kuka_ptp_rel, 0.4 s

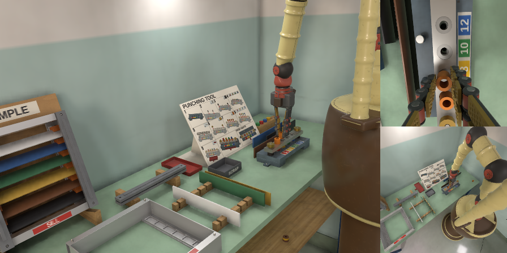R joints -4 22 45 99 0 14 -107, 478 30 934, 0 0 -100, -93 -36 0, 23. Torso joints 416. Base. Camera -640 997 1483, 86 -40 -33, -44 -89 -7

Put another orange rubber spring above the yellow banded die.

PTP_REL {A1 0.01, A2 0.55, A3 0.34, A4 -0.26, A5 0.00, A6 -0.63, A7 -0.01}
GRIP(20.8)
